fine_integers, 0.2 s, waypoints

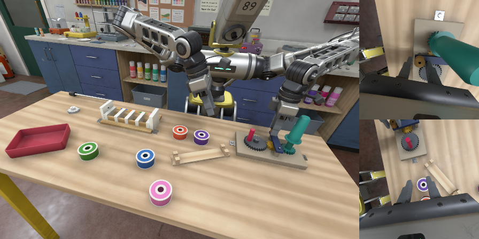R 410 -58 143, 6 44 -90, 99 -13 0, 36. L 382 182 69, 0 0 -100, 96 -28 0, 35. Base. Camera 890 -120 411, -83 -7 -56, -12 99 5
40974,-5844,14298,-21025,-18451,-4886,3602,38163,18188,6945,-25096,-18874,15,3516,0,0,0

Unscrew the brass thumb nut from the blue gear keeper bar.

40989,-5841,14291,-20932,-18566,-4895,3602,37941,18363,6945,-30803,-6063,16,3516,-33,5,-4
